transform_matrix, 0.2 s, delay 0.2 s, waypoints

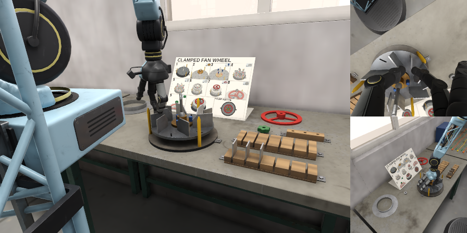R 528 -41 135, 3 2 -100, 69 72 3, 13, tips 0 -20 176, 30 122 160, 0 17 178, -30 124 158. Base. Camera -235 -378 400, 88 31 -35, 31 -95 -6
matrix: -0.724 0.689 0.025 0.528 0.690 0.724 0.024 -0.041 -0.002 0.035 -0.999 0.135; gripper: 0.013; thumb: 0.000 -0.020 0.176; index: 0.030 0.122 0.160; middle: 0.000 0.017 0.178; ring: -0.030 0.124 0.158
base: 0.000 0.000 0.000

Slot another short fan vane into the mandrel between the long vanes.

matrix: -0.138 0.990 0.032 0.500 0.990 0.138 0.009 -0.126 0.005 0.033 -0.999 0.173; gripper: 0.014; thumb: 0.000 -0.021 0.175; index: 0.030 0.123 0.158
